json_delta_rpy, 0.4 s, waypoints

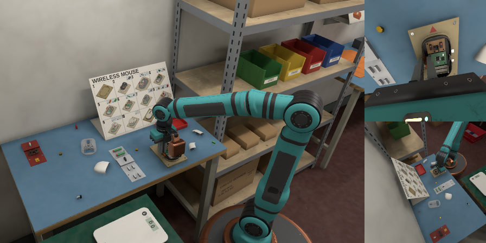R 549 45 836, 0 0 -100, -43 -90 0, 9. Camera -23 1036 1829, 36 -73 -58, -87 -49 8

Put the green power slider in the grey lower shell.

{"arm": {"position": {"x": -17.2, "y": -22.8, "z": 32.6}, "rotation": {"roll": 1.0, "pitch": -0.5, "yaw": -17.0}, "grip": 0.09}}
